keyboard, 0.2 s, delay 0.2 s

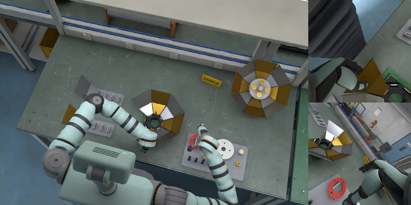R 200 1516 500, 0 100 0, 1 0 100, 81, tips 13 -10 103, 17 85 106, 3 88 105. L -59 1606 506, 16 75 64, 28 -66 70, 17, tips 13 -25 105, 20 -54 105, 5 -54 106. Base. Camera 1718, -1 91 41, 100 1 0

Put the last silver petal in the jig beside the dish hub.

L> a2 r10 s9
